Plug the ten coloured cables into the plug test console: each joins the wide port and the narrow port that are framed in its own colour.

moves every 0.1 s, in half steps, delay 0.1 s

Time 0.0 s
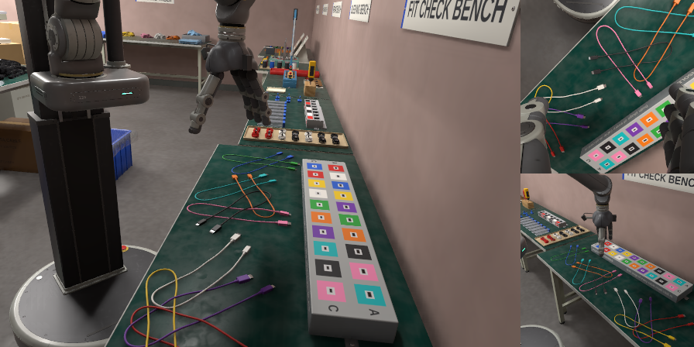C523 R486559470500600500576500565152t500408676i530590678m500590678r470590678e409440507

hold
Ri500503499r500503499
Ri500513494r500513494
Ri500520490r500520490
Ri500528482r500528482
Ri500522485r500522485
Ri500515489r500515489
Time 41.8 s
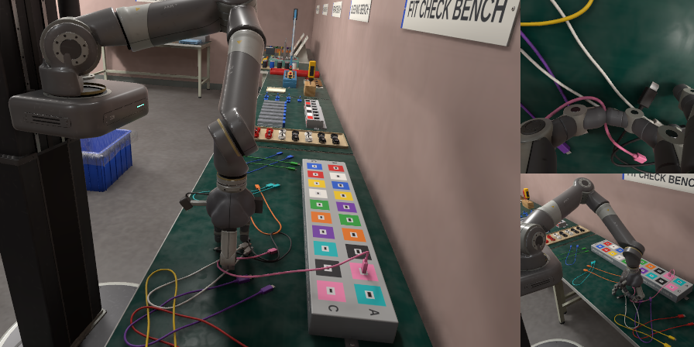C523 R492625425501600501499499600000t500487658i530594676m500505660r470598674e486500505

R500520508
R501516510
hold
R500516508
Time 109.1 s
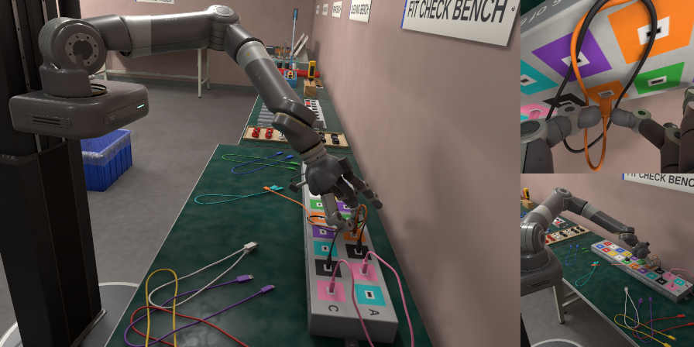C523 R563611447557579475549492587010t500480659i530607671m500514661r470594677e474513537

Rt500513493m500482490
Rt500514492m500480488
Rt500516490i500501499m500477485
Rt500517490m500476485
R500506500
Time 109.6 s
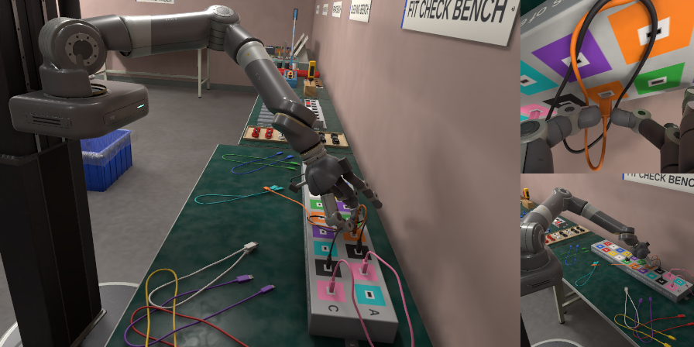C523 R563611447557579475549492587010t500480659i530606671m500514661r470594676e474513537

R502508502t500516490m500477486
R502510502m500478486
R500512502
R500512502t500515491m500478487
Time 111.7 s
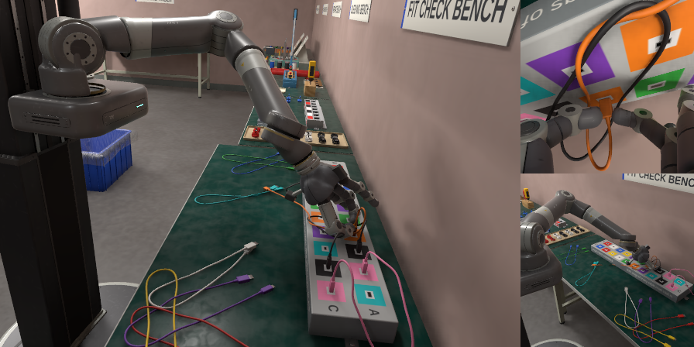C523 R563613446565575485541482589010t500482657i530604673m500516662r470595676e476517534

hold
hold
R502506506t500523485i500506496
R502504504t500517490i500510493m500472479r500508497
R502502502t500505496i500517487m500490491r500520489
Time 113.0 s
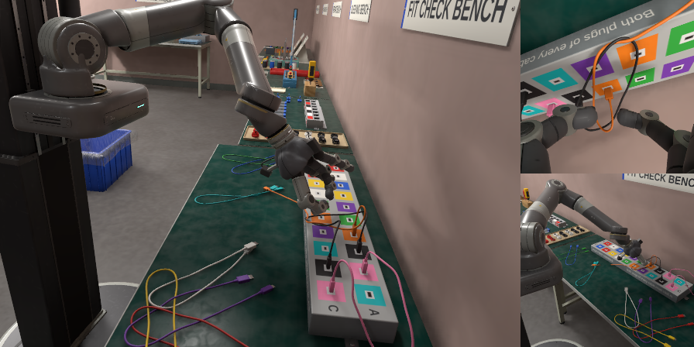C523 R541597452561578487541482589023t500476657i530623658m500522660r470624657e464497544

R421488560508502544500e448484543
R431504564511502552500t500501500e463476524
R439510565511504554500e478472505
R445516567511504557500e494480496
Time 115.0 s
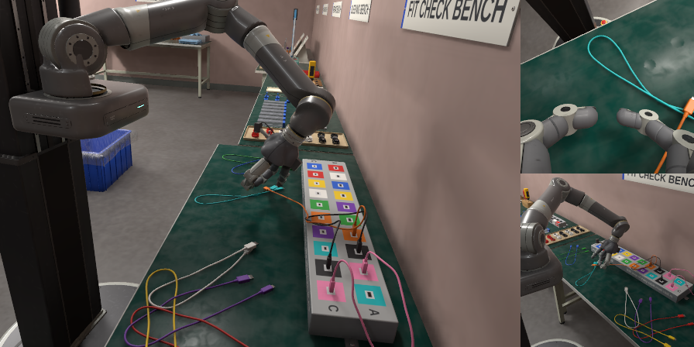C523 R502613495447584509546520586022t500476657i530625657m500522660r470625657e471502537

R500528500e506524502
R498520498e504518502
R490510493e500510504
R483502487
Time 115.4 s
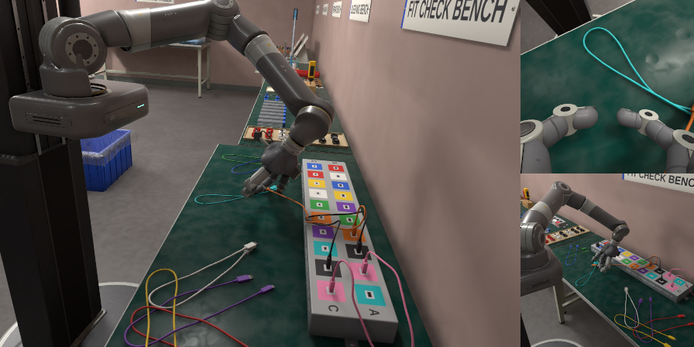C523 R502620494447584509546520586022t500476657i530625657m500522660r470625657e473507537

R475500481
R469500478
R463500474
R458500470
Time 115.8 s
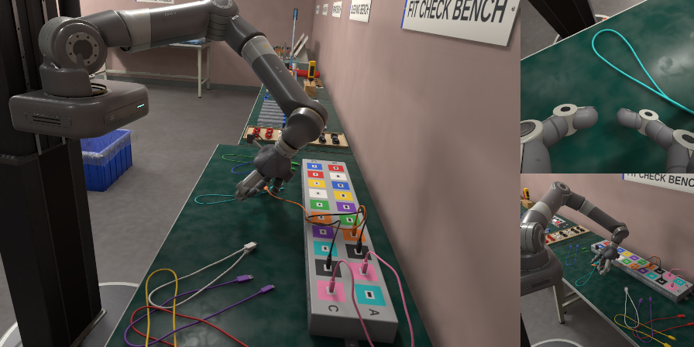C523 R497620491447584510547520586022t500476657i530625657m500522660r470625657e472506538

R456500468
R454498464
R456498462
R458500460e504512498
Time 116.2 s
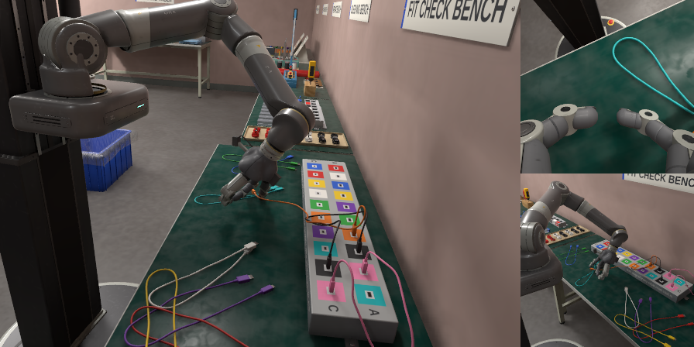C523 R487620484447584510547519586022t500476657i530625657m500522660r470625657e471506539

R460502458e506514496
R462500456e508514494
R464498454e510514491
R464500456e511514487
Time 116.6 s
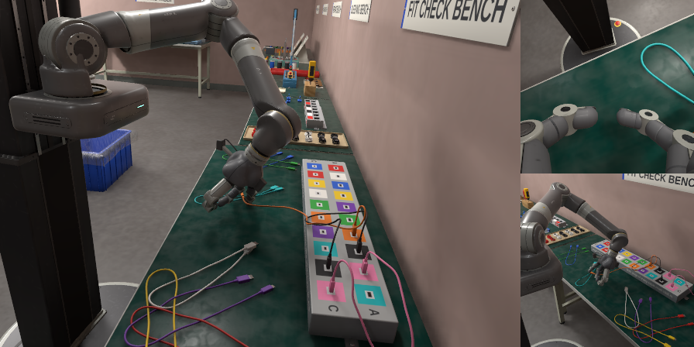C523 R478620474447584510547519586022t500476657i530625657m500522660r470625657e472507538

R468500456e511514487
R472500455
R476500461
R482500467
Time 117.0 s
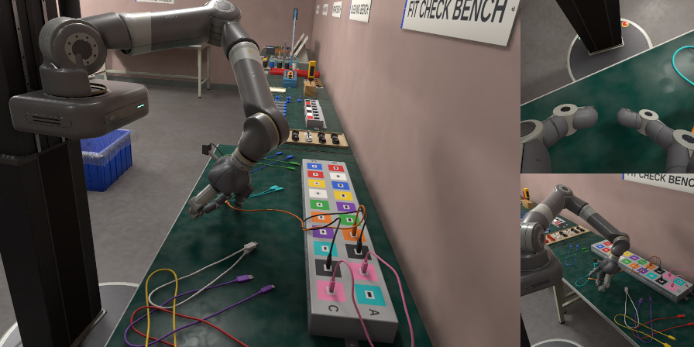C523 R471620464447584510547519586022t500476657i530625657m500522660r470625657e475510535

R487500473
R489498481
R496490496
R504478508
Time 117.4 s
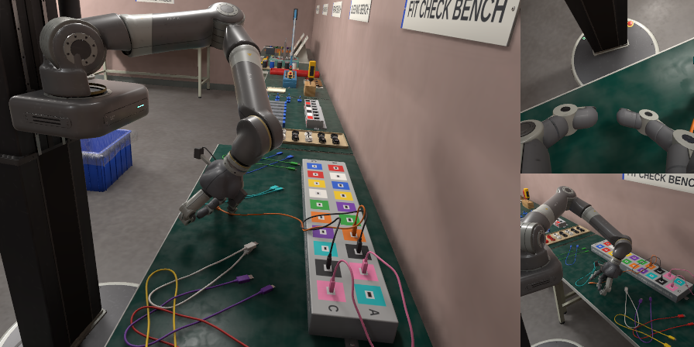C523 R467620458447584510547519586022t500476657i530625657m500522660r470625657e477512532

R507458510
R504446508e486470509
R502462504
hold
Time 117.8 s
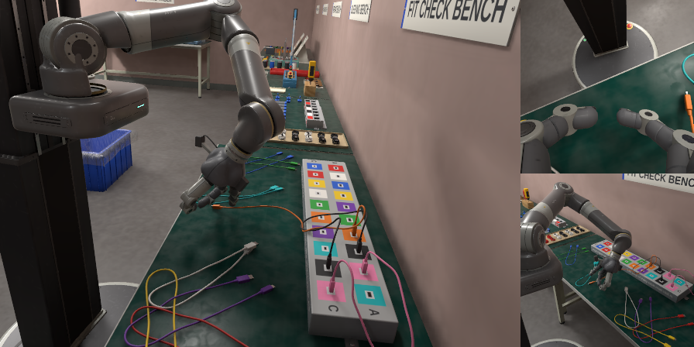C523 R468611460447584509547520586022t500476657i530625657m500522660r470625657e474506535

hold
hold
hold
R504472502502500502500
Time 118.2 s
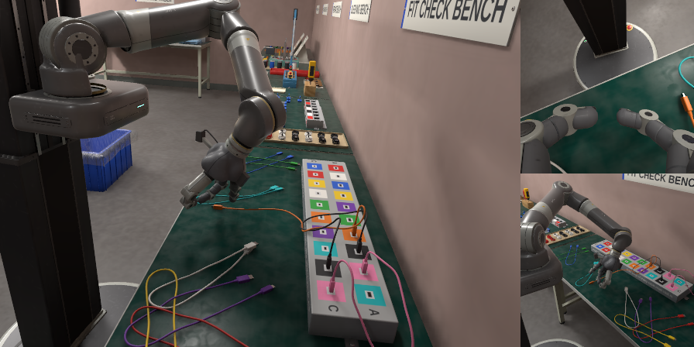C523 R468610460447584509546520586022t500476657i530625657m500522660r470625657e474505535

R511448509504500504500
R528456535519498509500
R543480562533496516500
R552514575541496522500e538496432
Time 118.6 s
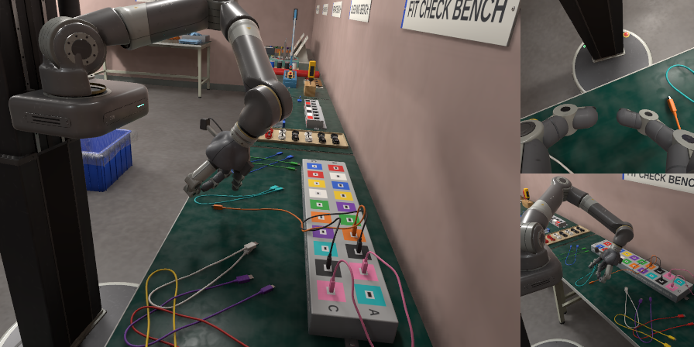C523 R471602464444582514545516588022t500476657i530624657m500521660r470625657e473498532

R552544581545498522500e548526425
R546564576543500518500
R537572562539502514500
R524568541526502509500
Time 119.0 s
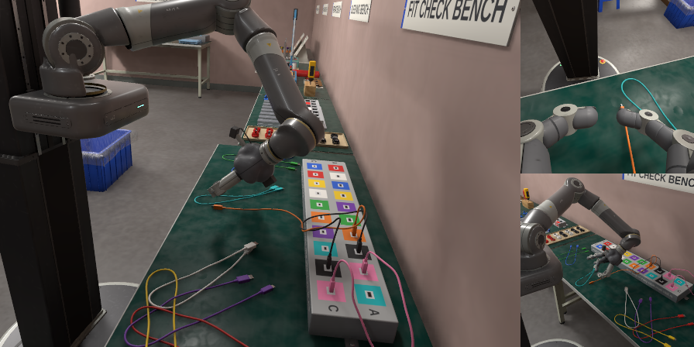C523 R482609481432564535542495591022t500476657i530625657m500521660r470625657e482502518

R511558521514502503500
R503534512
hold
R500500500502502498500
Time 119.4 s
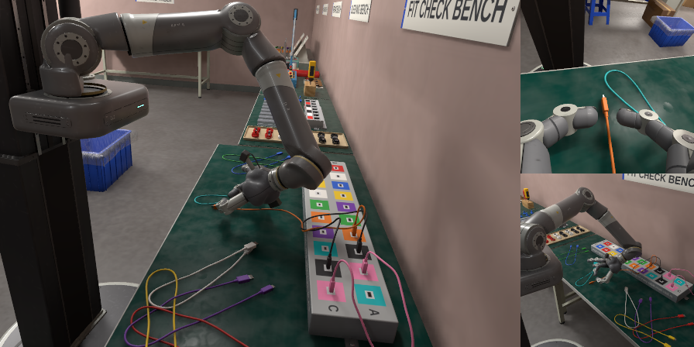C523 R485621487429556543543485589022t500476657i530625657m500521660r470625657e488512509

hold
R500502500
R490508507
R481512513
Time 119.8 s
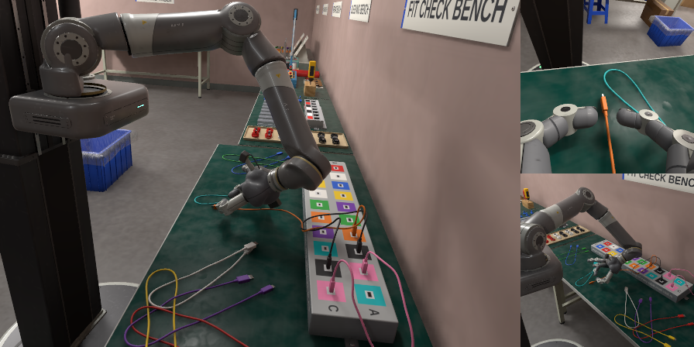C523 R485621487430556544543484589022t500476657i530625657m500521660r470625657e488512509

R479516513500502498500
R483520511500504498500
R488520507
R494518504
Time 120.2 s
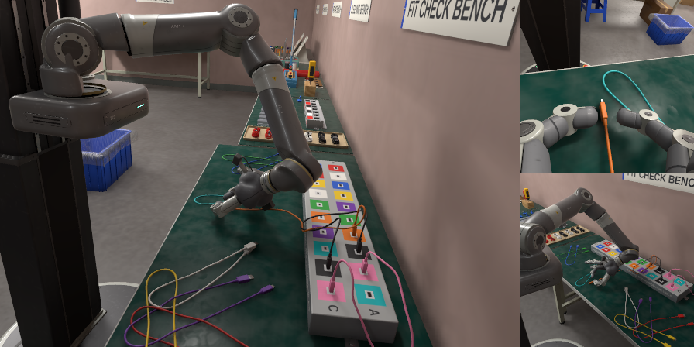C523 R481625490431557545545484588022t500476657i530625657m500521660r470625657e487513511

R498516502498500498500
R500512500
R500506500500500500500
Re498508506
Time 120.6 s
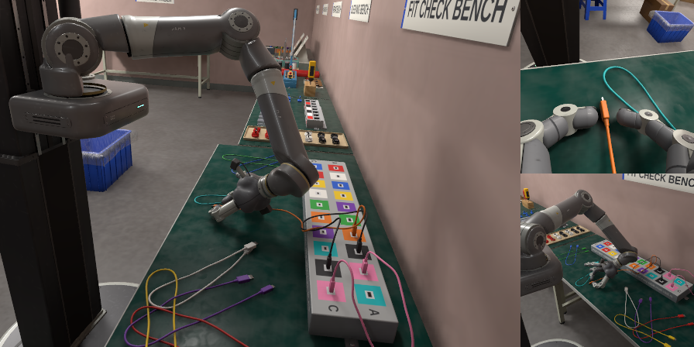C523 R480628491432558545545484588021t500477657i530625657m500521660r470625657e487515512

Rt500499501
R500502500t500503501m500496500
Rt500504501m500495500
Rt500505500m500495500
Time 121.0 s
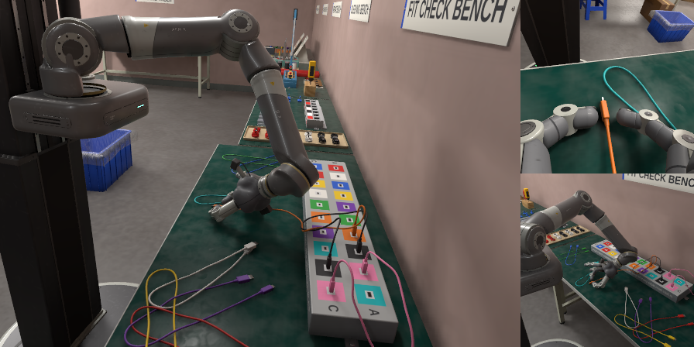C523 R480628491431558545545485588021t500477658i530625657m500521660r470625657e487516513

Rt500505500m500495500
Rm500495500
Rt500504500m500495500
Rt500504500m500495500
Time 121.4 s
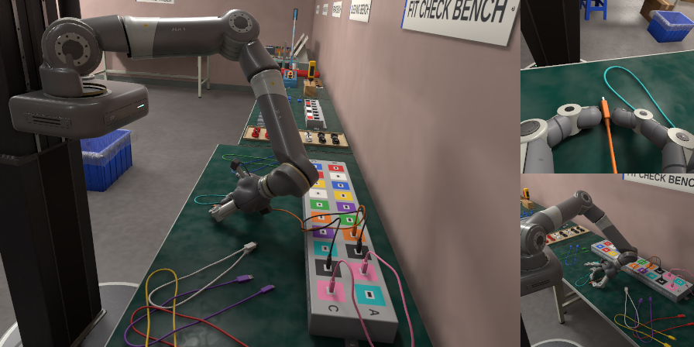C523 R480628490431558545545485588009t500481658i530625657m500514660r470625657e487516513

Rt500504500m500495500
Rt500500499m500499499
Rt500503498i500498502m500496498r500498502
Rt500505497i500495505m500493496r500493506
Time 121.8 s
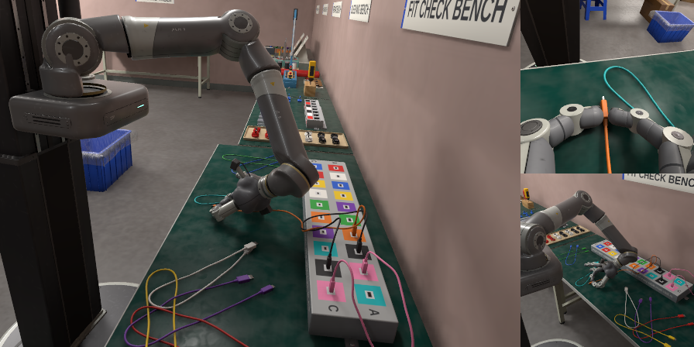C523 R480628490432557545545484588005t500483659i530625657m500511661r470625657e487516513

R500502500t500506497i500493506m500491496
Ri500492506r500492506
Ri500492506r500492506
Ri500492506r500492506
